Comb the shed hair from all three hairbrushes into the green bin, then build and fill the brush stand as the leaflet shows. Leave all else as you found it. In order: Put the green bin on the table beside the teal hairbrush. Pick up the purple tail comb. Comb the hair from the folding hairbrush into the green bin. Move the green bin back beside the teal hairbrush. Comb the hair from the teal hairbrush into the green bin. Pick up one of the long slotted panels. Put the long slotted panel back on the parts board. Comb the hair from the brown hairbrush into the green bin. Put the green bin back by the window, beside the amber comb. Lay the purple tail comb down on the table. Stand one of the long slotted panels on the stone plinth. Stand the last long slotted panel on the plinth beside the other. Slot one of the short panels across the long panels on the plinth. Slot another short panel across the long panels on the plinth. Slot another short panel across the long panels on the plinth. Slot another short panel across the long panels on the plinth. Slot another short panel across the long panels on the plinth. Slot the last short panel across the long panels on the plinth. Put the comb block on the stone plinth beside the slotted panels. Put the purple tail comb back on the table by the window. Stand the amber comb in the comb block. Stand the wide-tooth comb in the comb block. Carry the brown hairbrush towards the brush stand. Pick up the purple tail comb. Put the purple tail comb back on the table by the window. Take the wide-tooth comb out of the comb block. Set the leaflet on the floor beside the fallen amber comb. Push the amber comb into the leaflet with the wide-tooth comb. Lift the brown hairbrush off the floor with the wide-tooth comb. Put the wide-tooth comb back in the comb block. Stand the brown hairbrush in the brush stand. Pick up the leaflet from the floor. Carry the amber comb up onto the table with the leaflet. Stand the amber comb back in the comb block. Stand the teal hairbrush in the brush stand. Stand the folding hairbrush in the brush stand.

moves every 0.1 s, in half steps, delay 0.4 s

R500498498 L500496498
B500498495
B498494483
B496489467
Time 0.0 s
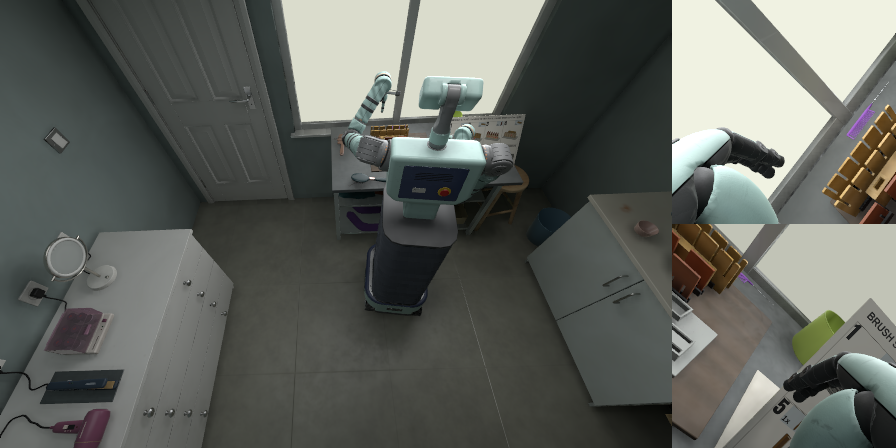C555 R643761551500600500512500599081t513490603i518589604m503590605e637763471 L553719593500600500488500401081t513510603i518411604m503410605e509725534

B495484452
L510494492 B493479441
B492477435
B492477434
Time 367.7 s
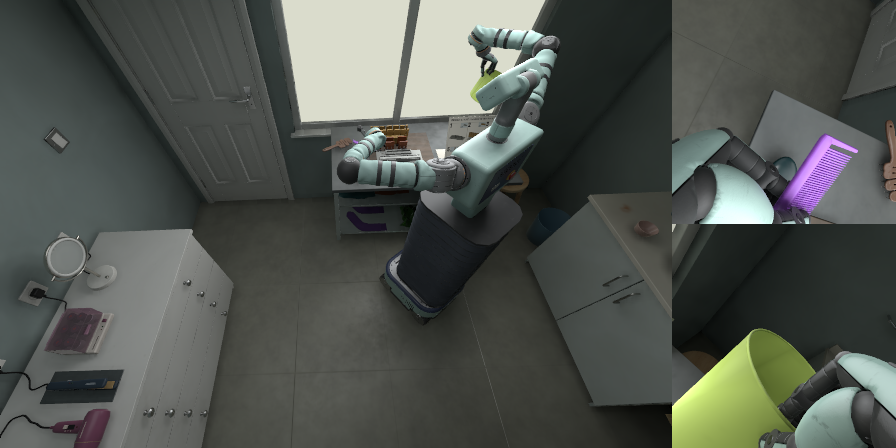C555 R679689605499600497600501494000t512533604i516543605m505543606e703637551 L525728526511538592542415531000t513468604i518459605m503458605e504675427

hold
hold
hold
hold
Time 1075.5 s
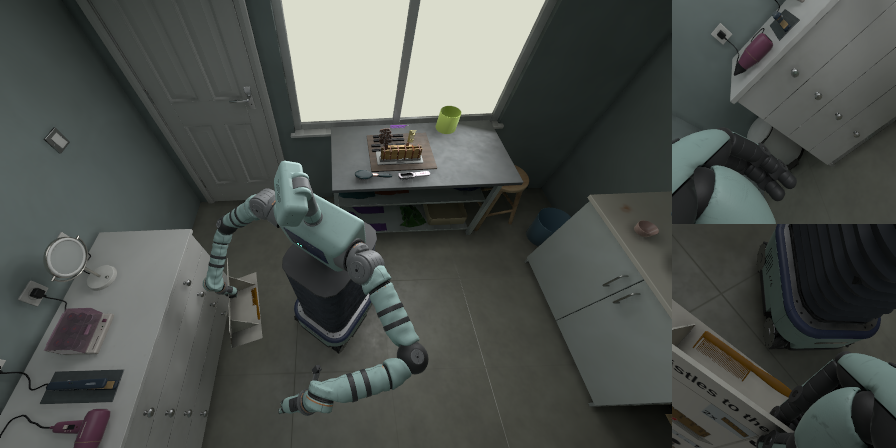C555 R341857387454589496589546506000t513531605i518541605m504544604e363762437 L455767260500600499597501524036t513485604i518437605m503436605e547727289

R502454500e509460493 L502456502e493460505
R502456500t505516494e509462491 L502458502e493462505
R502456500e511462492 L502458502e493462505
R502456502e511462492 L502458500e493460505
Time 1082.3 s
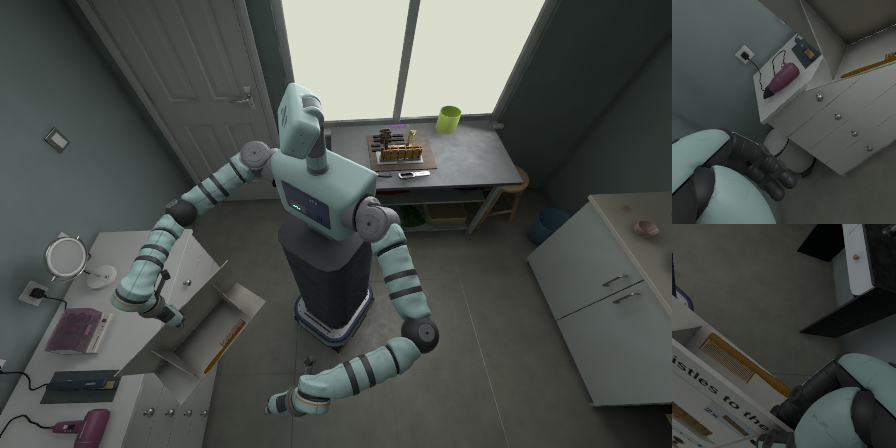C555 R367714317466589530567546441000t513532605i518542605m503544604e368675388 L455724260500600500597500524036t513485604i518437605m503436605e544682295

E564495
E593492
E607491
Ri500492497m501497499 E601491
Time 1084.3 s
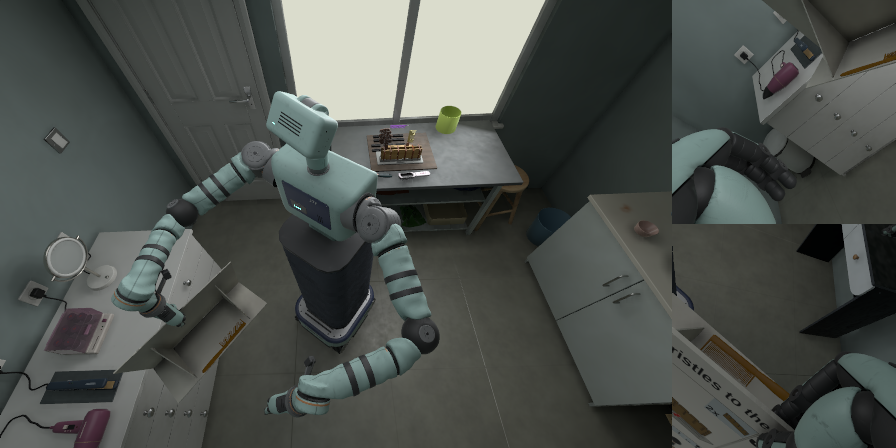C555 R368715318466589530566545440000t513532605i518542606m504544605e370675388 L455724259500600500597500523036t513485604i518437605m503436605e545682294

B482541486
R504496501 B480545485
B478549483
B477553481
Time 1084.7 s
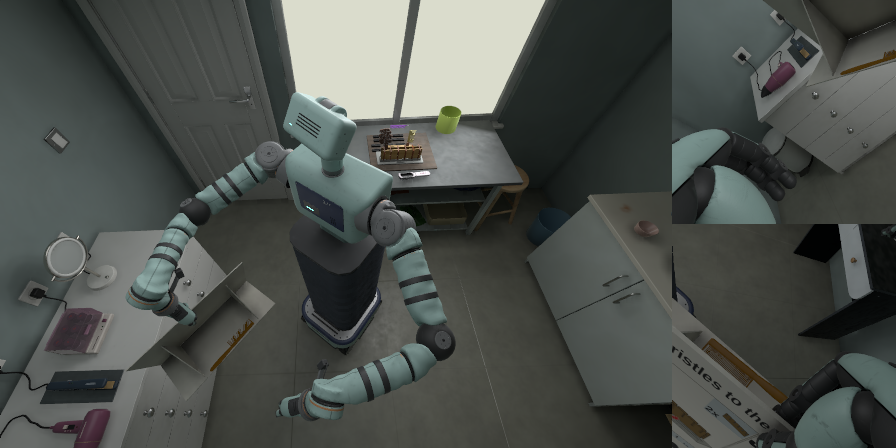C555 R378714318467589531565545439000t513532605i518542606m504544605e381674389 L464724257500600500598500520036t513485604i518437605m503436605e555682290

B475556480
B474559480
B473562479
B473564478
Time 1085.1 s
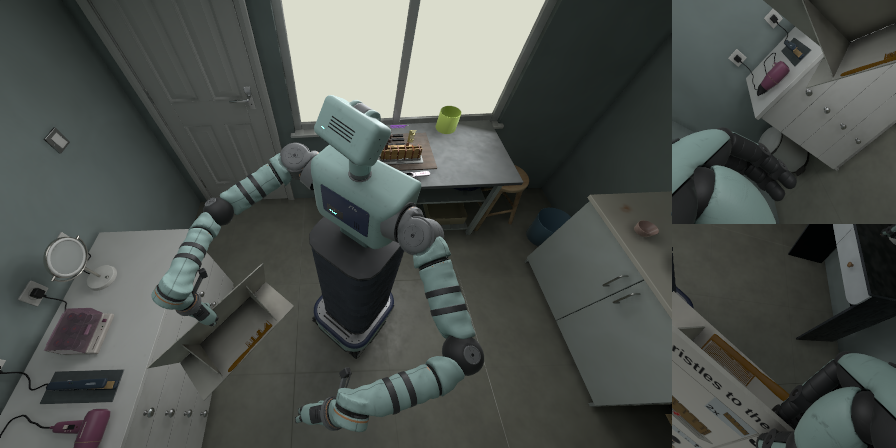C555 R395715318469589533562545436000t513532605i518542606m504544605e402675389 L477724254500600500599500516036t513485604i518437605m503436605e570682282

B472565478
B471566477
B471567477
Rt502515494m500497498 B471567477
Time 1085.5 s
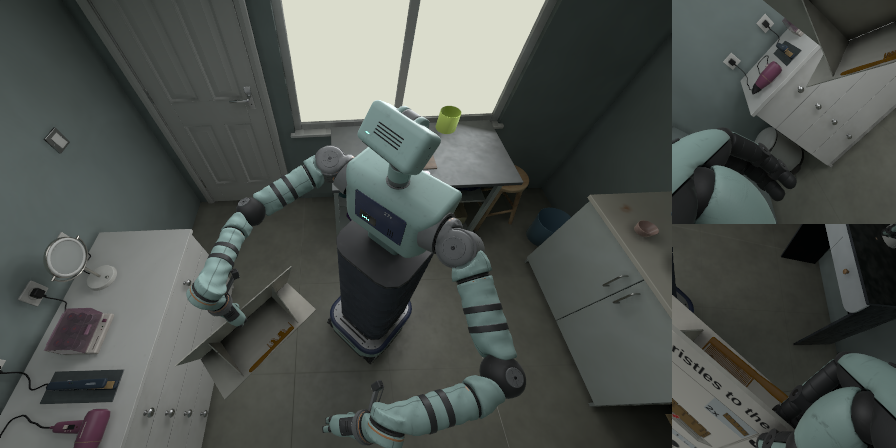C555 R418714317471589534558545432000t513532605i518542606m504544605e428675387 L496724248500600500600500509036t513485604i518437605m503436605e589682270

B471566477
B472566477
B473564478
B473562479
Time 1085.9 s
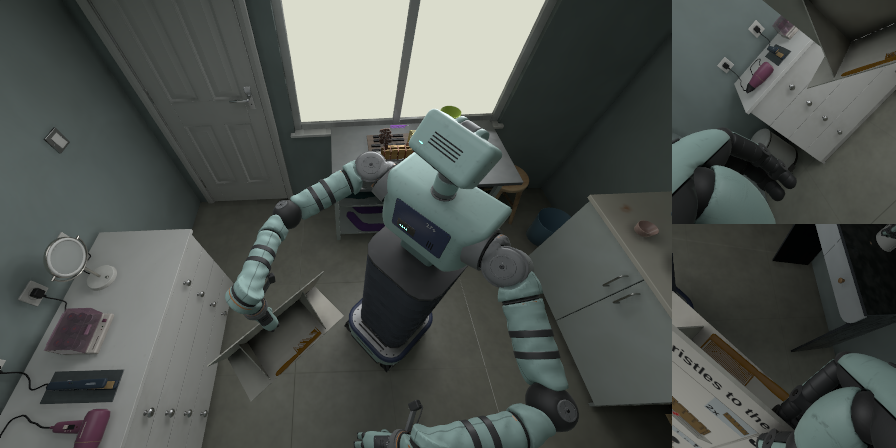C555 R442714314473589536553545428000t513532605i518542606m504544605e458675383 L515724239500600500600500503036t513485604i518437605m503436605e610682255

B473560480
B475557480
B477554481
B478550483
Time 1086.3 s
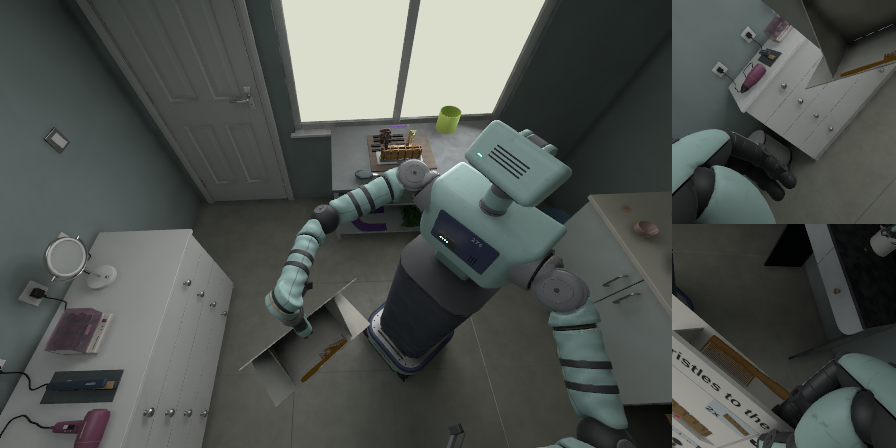C555 R467714309476589538548545425000t513532604i518542606m504544604e487675377 L535724229500600500600500496036t513485604i518437605m503436605e630682239

B479547484
B481543485
B484538487
B486532489
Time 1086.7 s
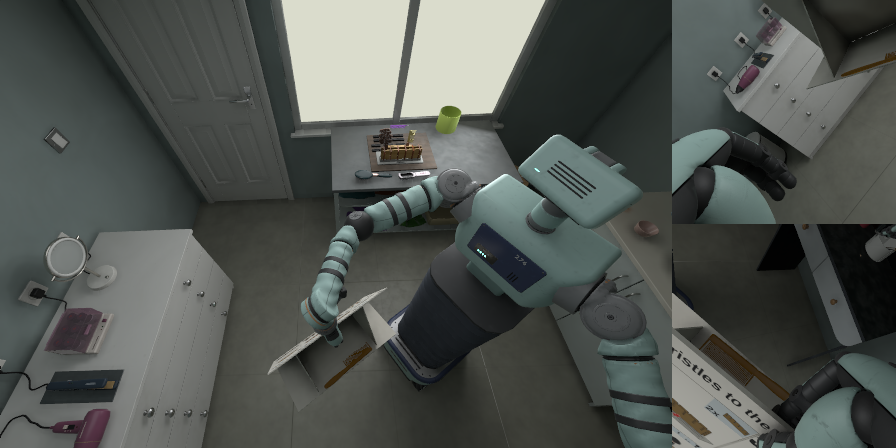C555 R488714304478589540543545422000t513532604i518542606m504544604e512675370 L551724220500600500599500489036t513485604i518437605m503436605e646682223

B487528490
B490523492
B492517494
B495511496
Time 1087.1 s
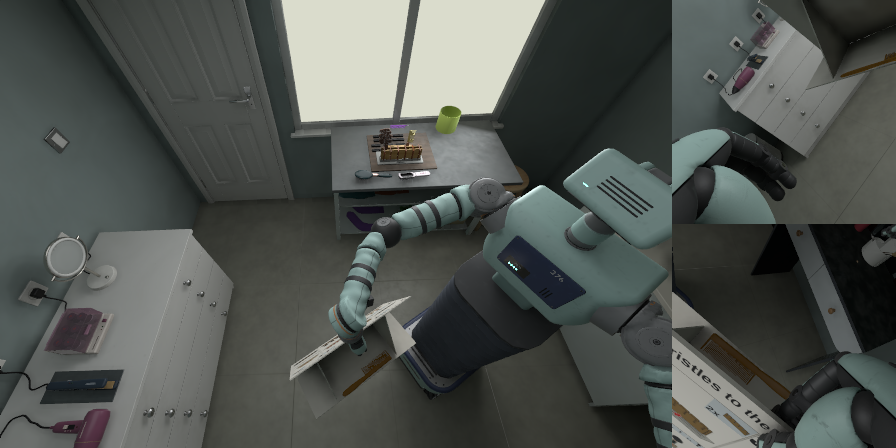C555 R504714299480589541539545420000t513532604i518542606m504544604e531675364 L563724212500600500599500485036t513485604i518437605m503436605e658682211

B497506498
B499502498
B500500495
B500499490
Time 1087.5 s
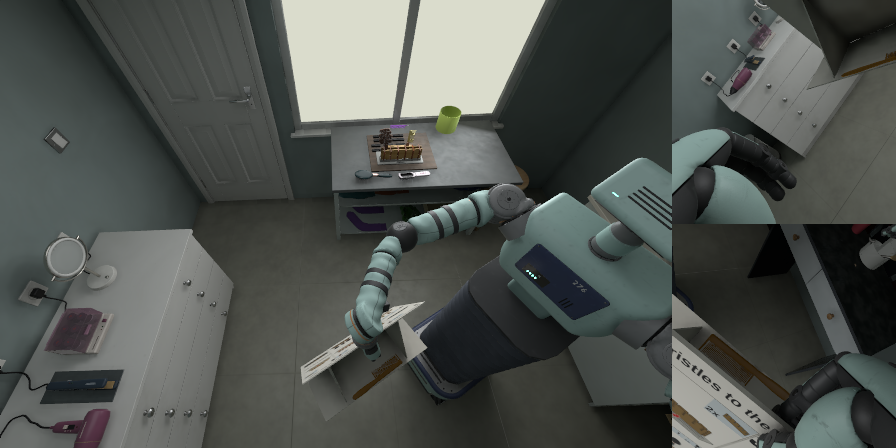C555 R512714296481589541537545419000t513532604i518542606m504544604e541675361 L569724207500600500598500482036t513485604i518437605m503436605e664682204

B499499485
B498498480
L505494504500500500500 B498498475
B498498470
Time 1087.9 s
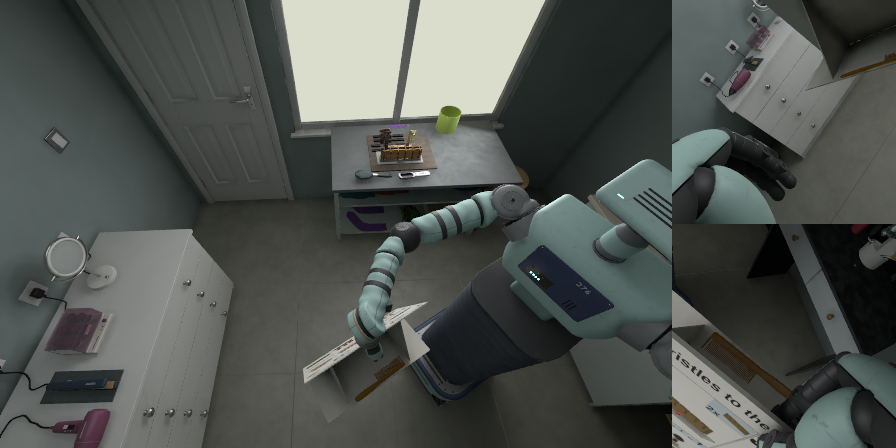C555 R513714296482589541536545419000t513532604i518542606m504544604e542675361 L568724208500600500598500481036t513485604i518437605m503436605e664682203

B498498465
L499498502 B497497460
B497497455
B497497451
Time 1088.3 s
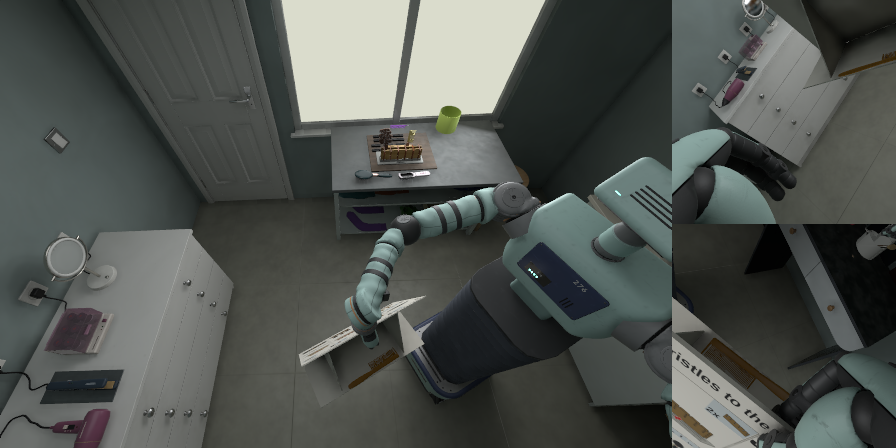C555 R511714305484589542532545417000t513532604i518542606m504544604e545675368 L562724214500600500597500476036t513485604i518437605m503436605e657682203

B496497446
B495496442
B495496439
B496496436
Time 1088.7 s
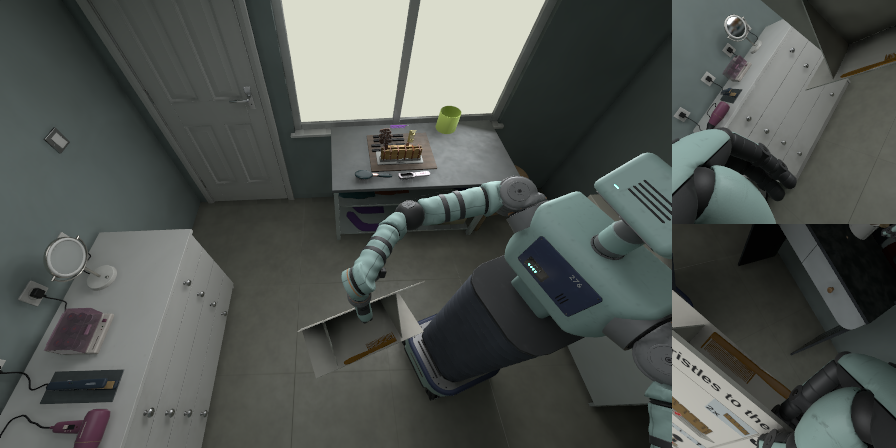C555 R510714324489589544521545413000t513532604i518542606m504544604e550675382 L549724227500600500593500464036t513485604i518437605m503436605e642682205

B495496432
B495496429
B495496426
B494495423
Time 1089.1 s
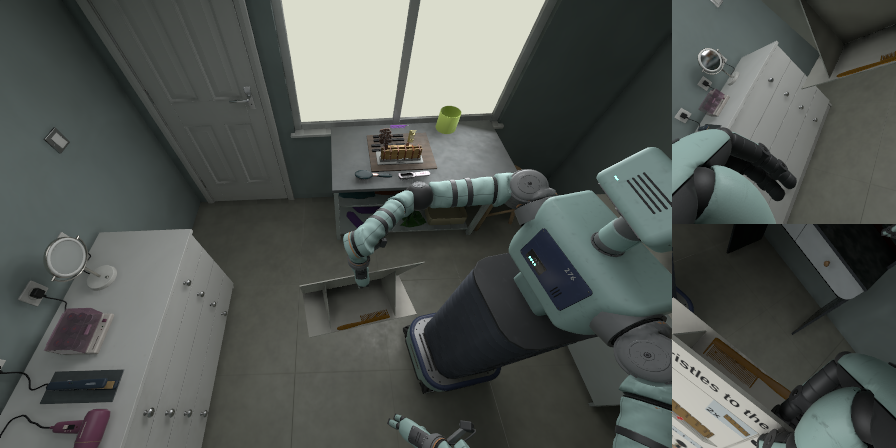C555 R512714351497589545506545411000t513532604i518542606m504544604e562675401 L533724248500600500586500448036t513485604i518437605m503436605e621682211

B494495421
B494495420
B494495418
B494495417
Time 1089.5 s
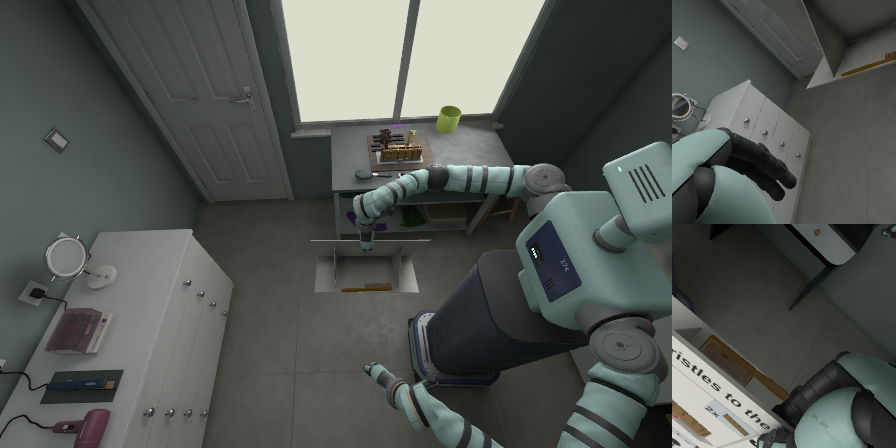C555 R520714383507589545487545412000t513532604i518542606m504544604e580675421 L519724278500600500572500431036t513485604i518437605m503436605e597682223

B494495416
B493495415
B493495415
B494495415
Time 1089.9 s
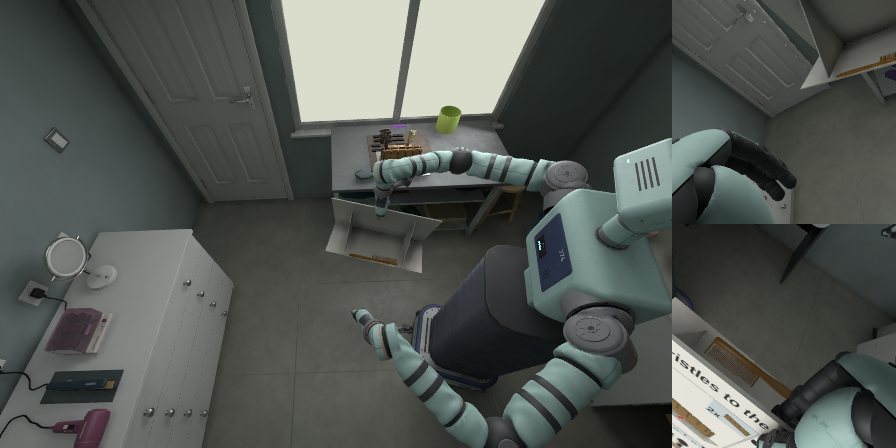C555 R538714417518589542465545418000t513532604i518542606m504544604e606675439 L511724316500600500553500415036t513485604i518437605m503436605e573682242

B494495415
B494495416
B494495416
B494495417
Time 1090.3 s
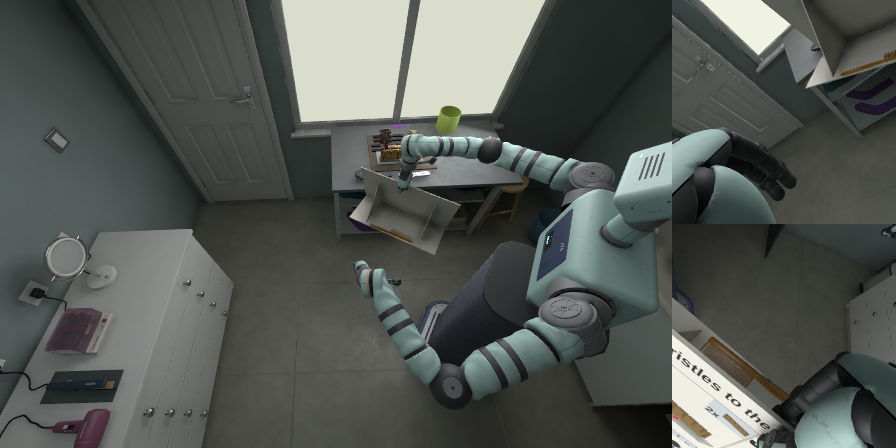C555 R566714446528589536445545430000t513532604i518542606m504544604e636675450 L513724355500600500530500405036t513485604i518437605m503436605e555682269

B494495420
B494495422
Rt504515494 B494495424
B494496426
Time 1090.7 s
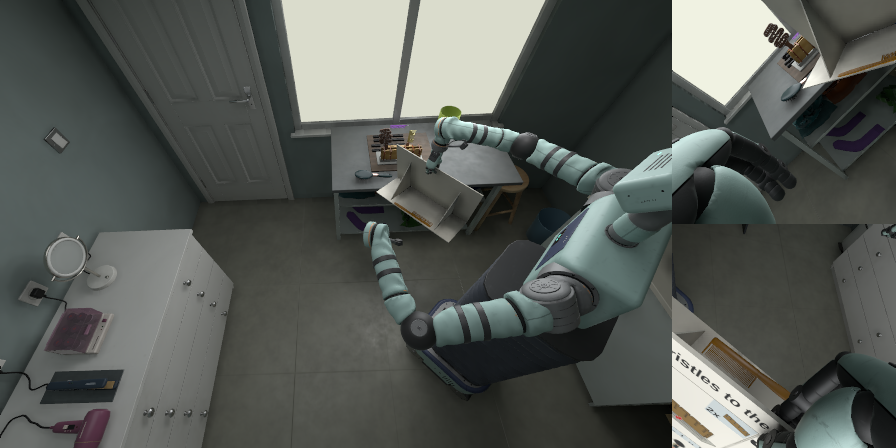C555 R600714468536589527429545446000t513532604i518542606m504544604e669675453 L526724393500600500504500400036t513485604i518437605m503436605e543682299

B495496429
B495496432
B495496435
B496496439
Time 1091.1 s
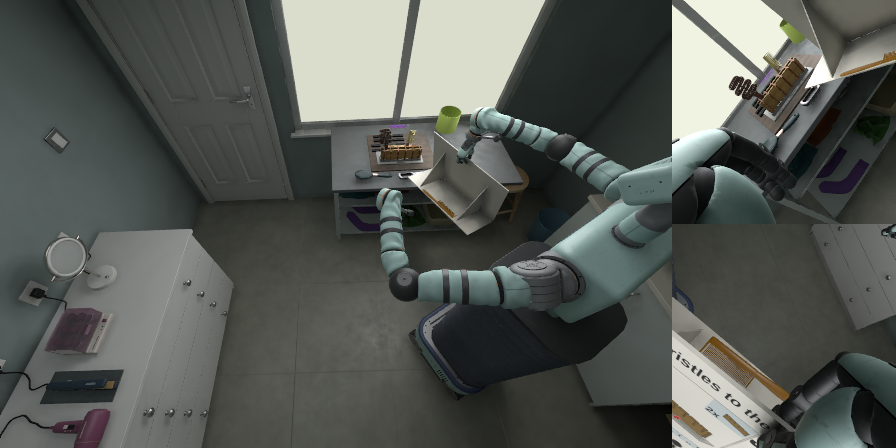C555 R636714479542589518418545465000t513532604i518542606m504544604e699675448 L546724425500600500480500402036t513485604i518437605m503436605e540682329

B496496443
B496497447
B496497451
B497497455
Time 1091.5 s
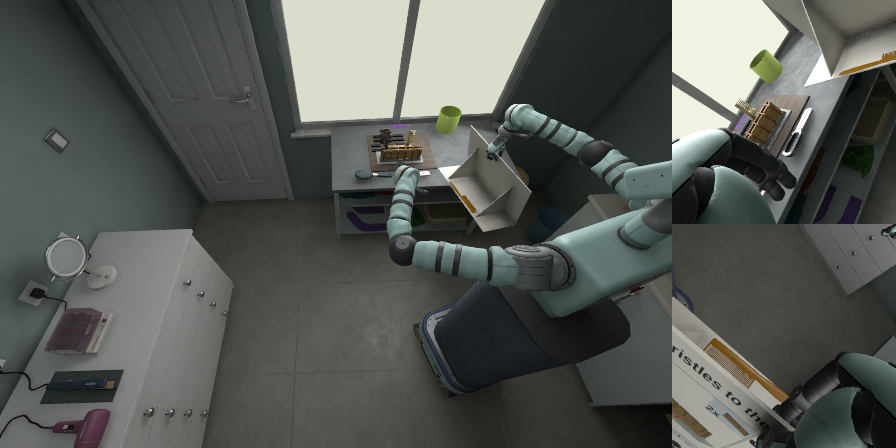C555 R668714481544589509413545483000t514532604i518542606m504544604e724675438 L569724447500600500460500408036t513485604i518437605m503436605e543682355

B497498460
B497498465
B498498470
B499498474
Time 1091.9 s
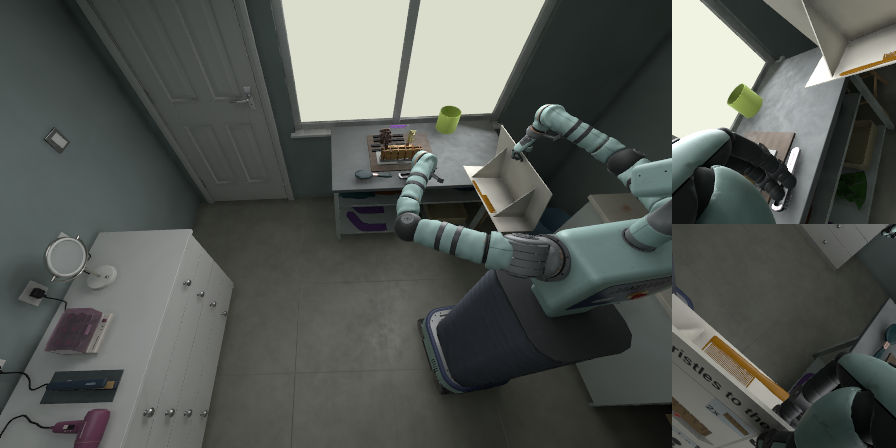C555 R693714479545589501411545497000t514532604i518542606m504544604e741675427 L590724461500600500445500416036t513485604i518437605m503436605e549682374

B499499479
B499499485
B499499490
hold
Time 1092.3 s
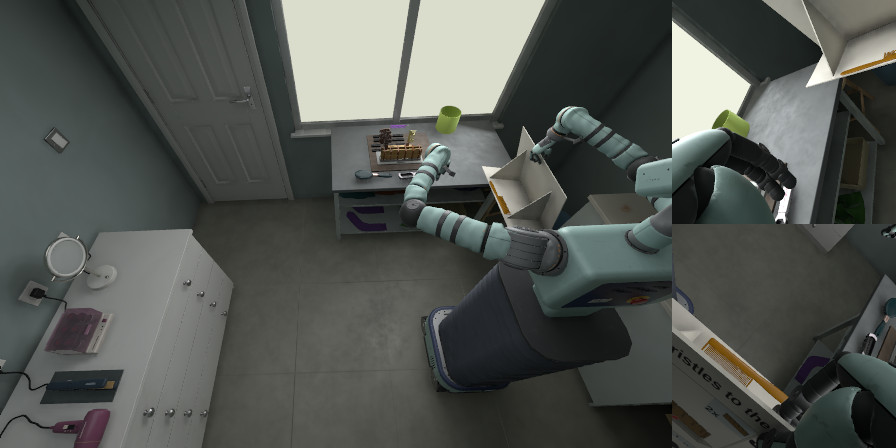C555 R710714474545589496411545507000t514532604i518542606m504544604e752675418 L605724468500600500436500423036t513485604i518437605m503436605e555682387

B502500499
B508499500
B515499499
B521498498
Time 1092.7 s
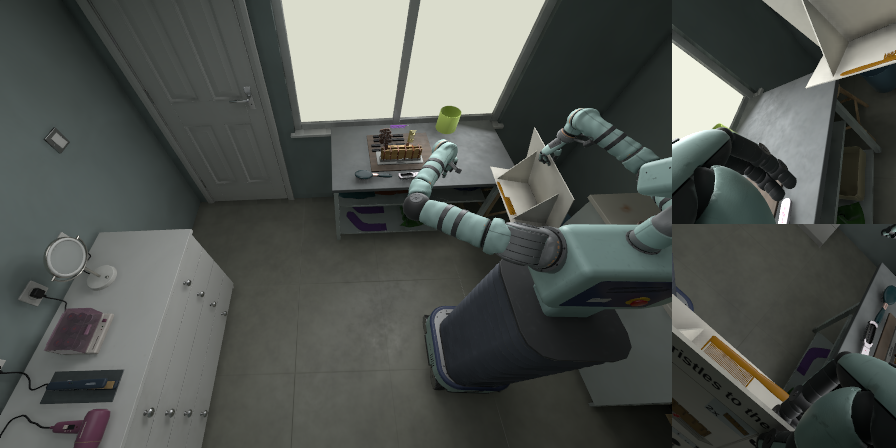C555 R717714472545589494412545512000t514532604i518542606m504544604e756675413 L613724472500600500432500426036t513485604i518437605m503436605e558682392

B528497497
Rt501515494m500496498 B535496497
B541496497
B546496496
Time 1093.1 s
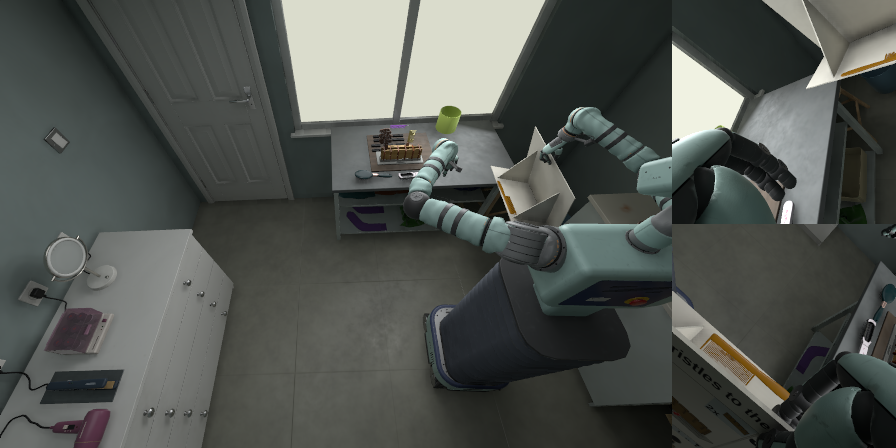C555 R718714474545589494412545512000t514532604i518543606m504544604e757675416 L613723474500600500432500426036t513485604i518437605m503436605e559682396

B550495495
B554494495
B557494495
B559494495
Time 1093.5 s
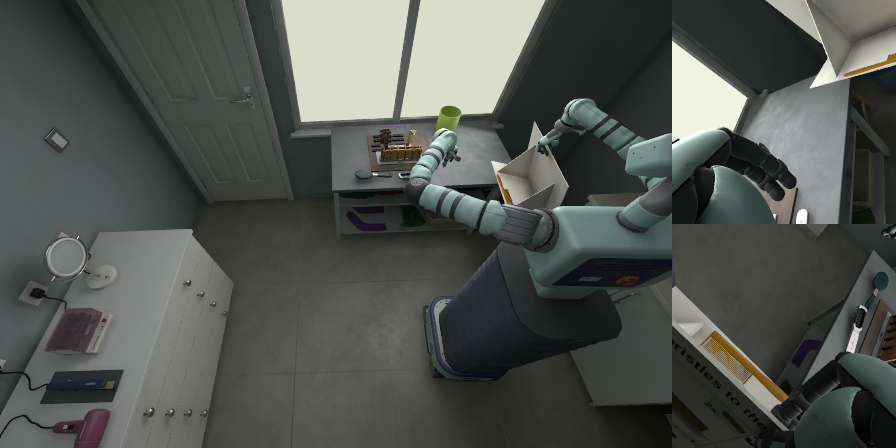C555 R722714489545589493412545513000t514532604i518543606m504544604e759675430 L617724490500600500432500427036t513485604i518437605m503436605e562682412

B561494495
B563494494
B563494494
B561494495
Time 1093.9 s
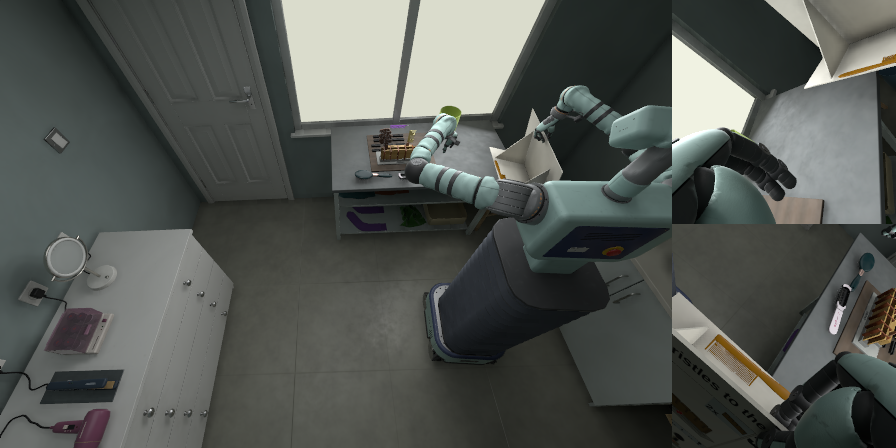C555 R727714512545589493412545514000t514532604i518543606m504544604e764675452 L622724514500600500431500428036t513485604i518437605m503436605e566682437

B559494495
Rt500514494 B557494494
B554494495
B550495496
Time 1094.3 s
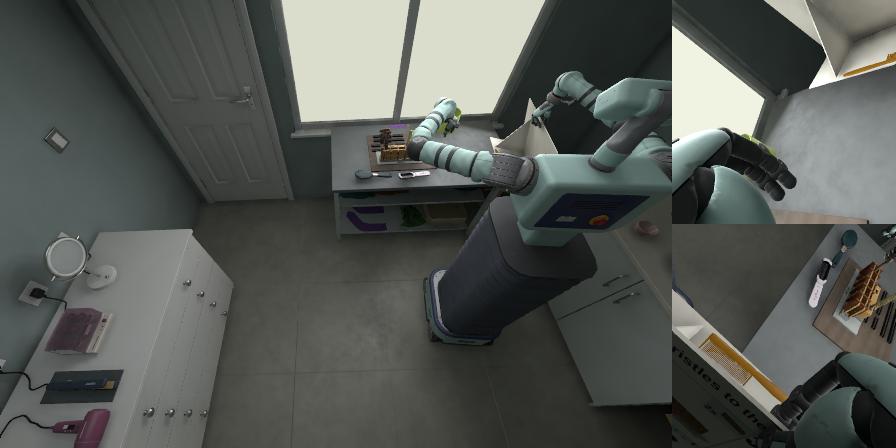C555 R734714538545589492412545516000t514532604i518543606m504544604e770675478 L629724543500600500429500429036t513485604i518437605m503436605e572682466

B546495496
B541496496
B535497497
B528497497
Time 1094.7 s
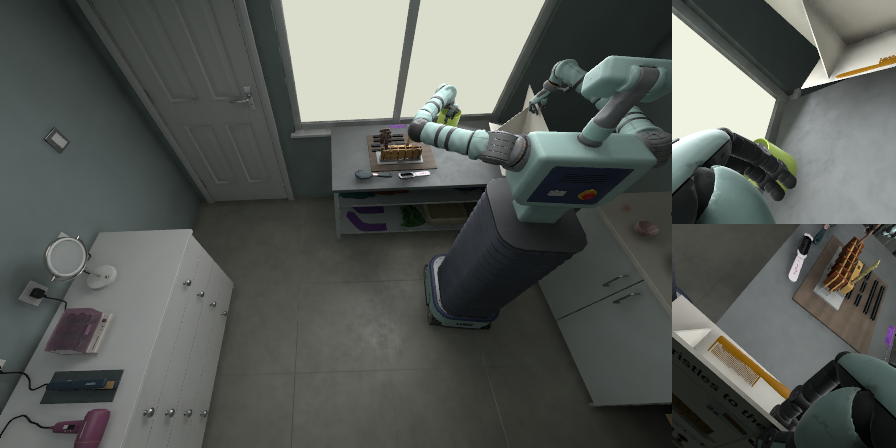C555 R741715563545589491413545517000t514532604i518543606m504544604e777675501 L636724568500600500428500430036t513485604i518437605m503436605e577682492

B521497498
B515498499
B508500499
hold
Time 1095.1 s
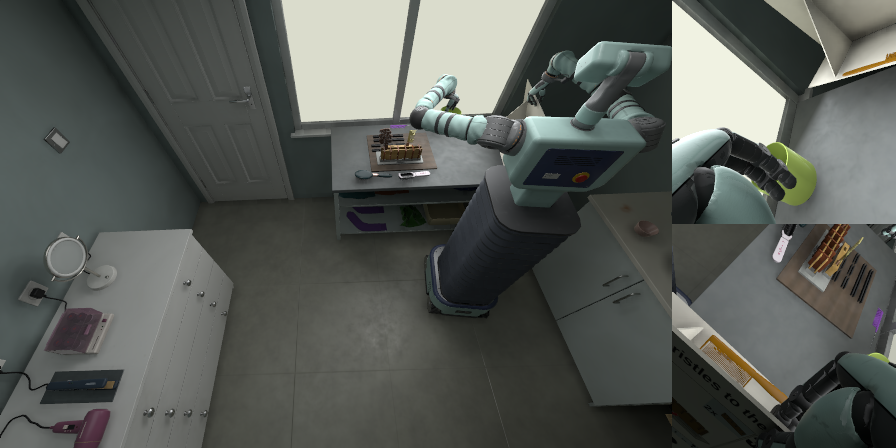C555 R746715581544589491413545518000t514532604i518543606m504544604e781675518 L642724587500600500427500431036t513485604i518437605m503436605e581682511

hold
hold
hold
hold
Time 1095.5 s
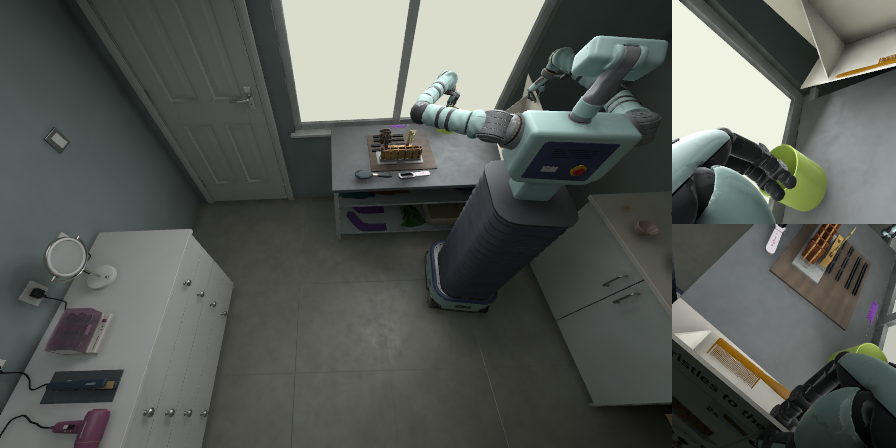C555 R749715587544589491413545518000t514532604i518543606m504544604e783675525 L644724594500600500427500432036t513485604i518437605m503436605e583682519

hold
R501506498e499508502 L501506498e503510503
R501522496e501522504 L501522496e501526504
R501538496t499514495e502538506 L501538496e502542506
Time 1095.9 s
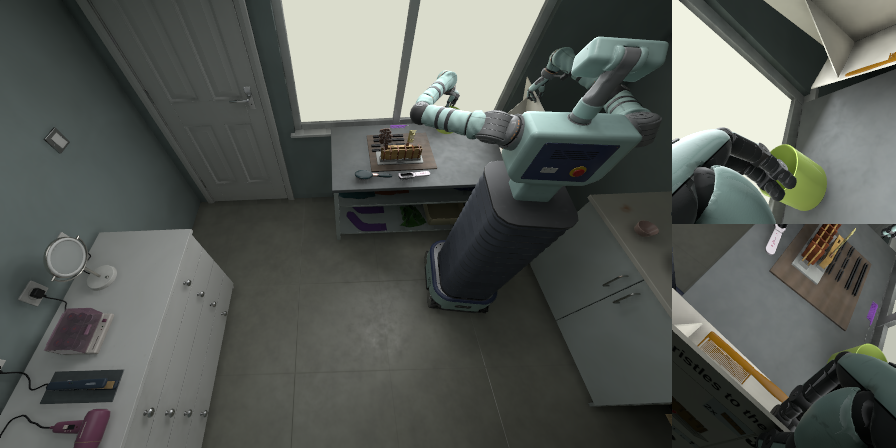C555 R748714586544589491413545519000t514532604i518542606m504544604e783675525 L643724593500600500427500432036t513485604i518437605m503436605e583682519

R501544496e502546506 L501548498e502548506
R501544498e502544506 L499546498e502546506
R502538499e502538506 L499540498e499540504
R501534498e502536508 L501536498e500538506
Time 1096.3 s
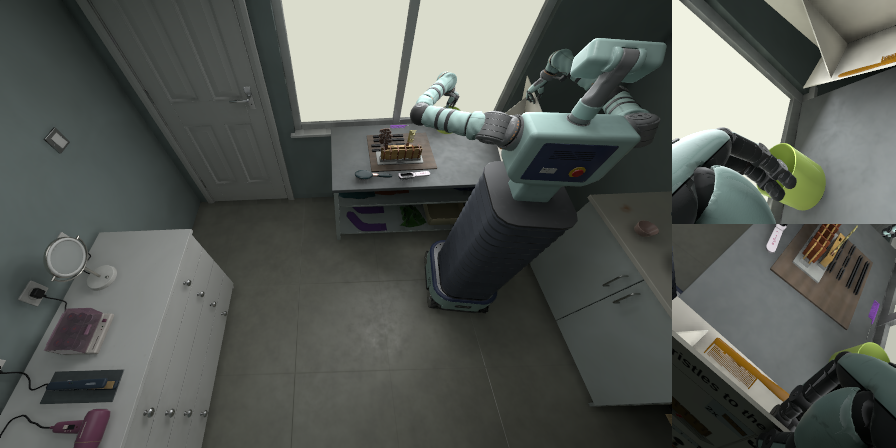C555 R748718586544589491413545519000t514532604i518543606m504544604e783677525 L644727594500600500427500432036t513485604i518437605m503436605e583685519

R501532496e504534507 L501532496e500538506
R501524496e504530507 L501524496e498534507
R501510496e505518509 L501512496e498524507
R501498496 L501500498
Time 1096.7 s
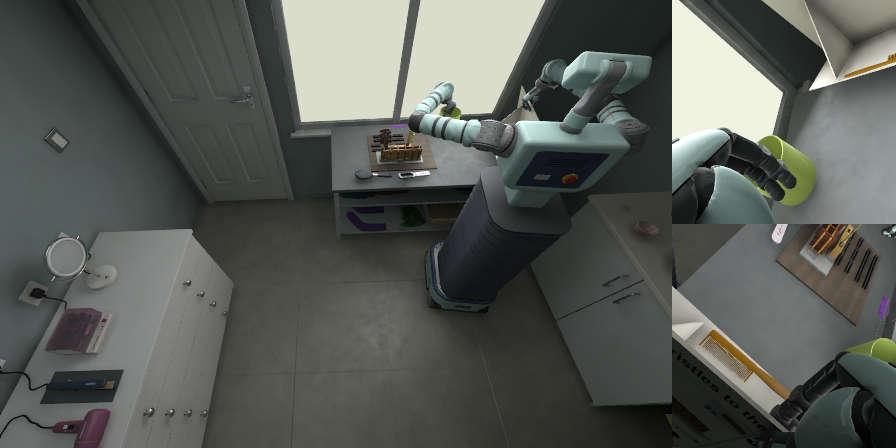C555 R748728587544589491413545518000t513532604i518542606m504544604e784687525 L644738594500600500427500432036t513485604i518437605m503436605e583694520

hold
L501494496
hold
hold
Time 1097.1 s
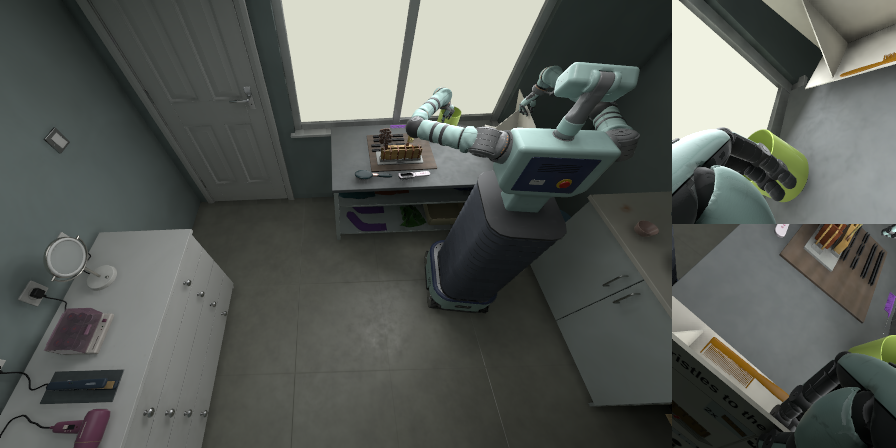C555 R748735586544589491413545519000t513532604i518542606m504544604e787693526 L644744594500600500427500432036t513485604i518437605m503436605e582701520

Lt500501500i500498500m500501500
Lt500506501i499492501m500507497
Lt500515501i497483501m501521483
Lt500521500i496481500m501526466
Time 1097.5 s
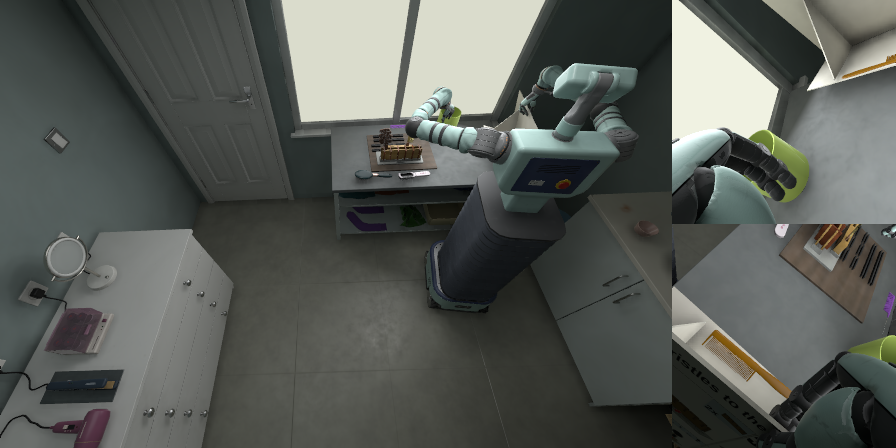C555 R748734586544589491413545519000t513532604i518542606m504544604e787693527 L644744594500600500427500432036t513485604i518437605m503436605e582701520

Lt500519498i496483497m501518466
Lt500512498m501506476
hold
Lm500500495
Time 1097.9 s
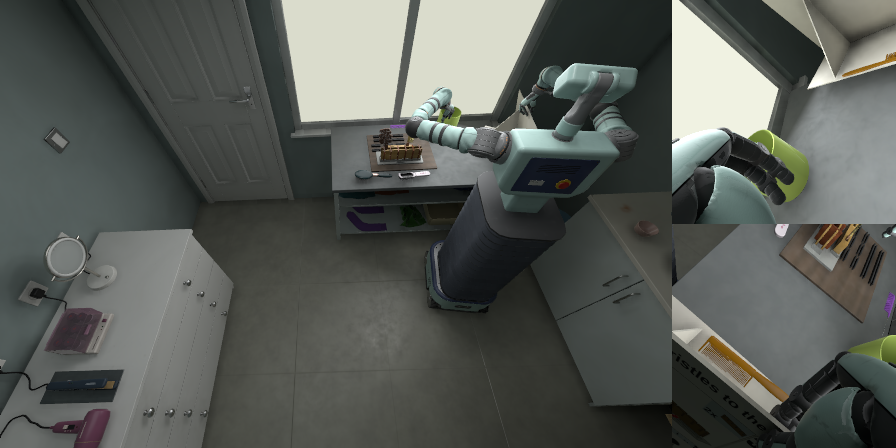C555 R748734586544589491413545519000t513532604i518542606m504544604e787693527 L644744594500600500427500432041t513491605i517428606m504446600e582701520

hold
hold
hold
hold
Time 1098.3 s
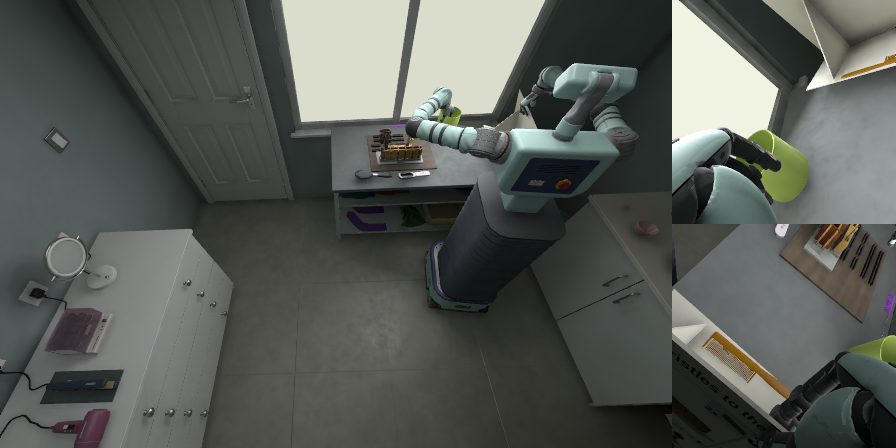C555 R748734586544589491413545519000t513532604i518542606m504544604e787693527 L644744594500600500427500432060t512510603i513412604m505463565e582701520

hold
hold
hold
hold
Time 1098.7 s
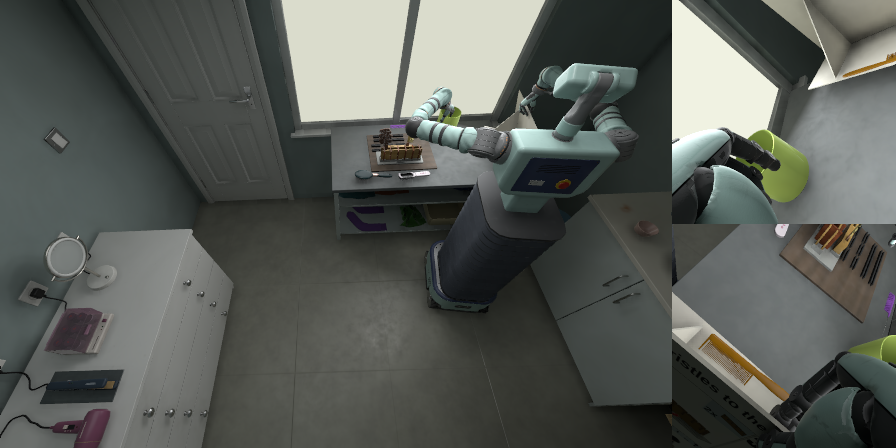C555 R748734586544589491413545519000t513532604i518542606m504544604e787693527 L644744594500600500427500432060t512510603i513411604m505464563e582701520

hold
hold
hold
hold
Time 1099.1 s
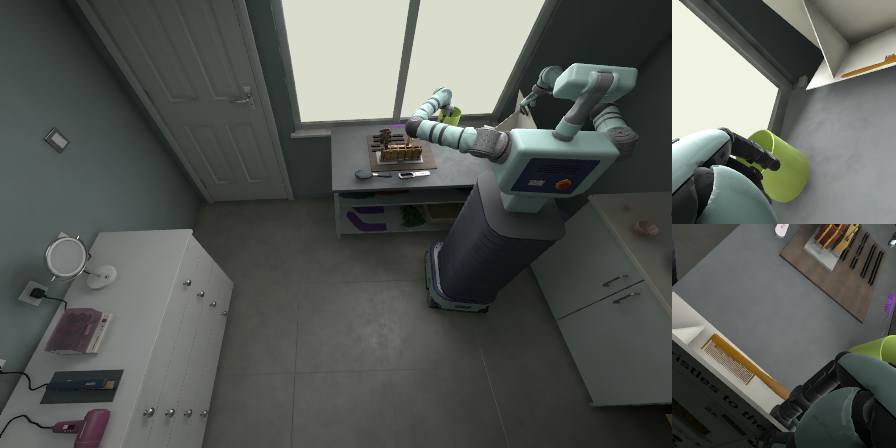C555 R748734586544589491413545519000t513532604i518542606m504544604e787693527 L644744594500600500427500432060t512510603i513411604m505464563e582701520

hold
hold
hold
hold
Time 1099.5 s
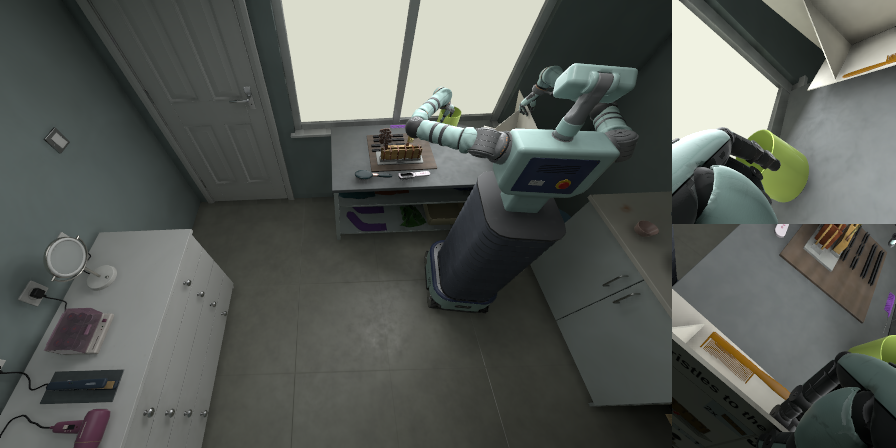C555 R748734586544589491413545519000t513532604i518542606m504544604e787693527 L644744594500600500427500432060t512510603i513411604m505464563e582701520

hold
hold
hold
hold
